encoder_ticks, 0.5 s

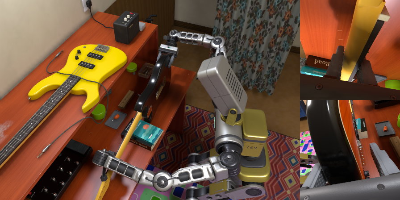R joints -18 110 2 68 2 92 81, 412 -428 237, 23 90 -36, 97 -25 -1, 68. L joints 79 21 -53 41 -93 102 94, 585 174 76, -12 -46 -88, 97 -26 0, 22. Torso joints 221. Base. Camera 263 916 1368, 12 -67 -73, -99 -15 -3
1842,3297,2069,2827,2076,3095,2969,68,2941,2289,1445,2512,988,3203,3115,22,221,0,0,2048

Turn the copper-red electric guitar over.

1571,3234,2190,2763,2252,3165,2825,68,2938,2291,1447,2520,990,3199,3122,0,221,0,0,2048
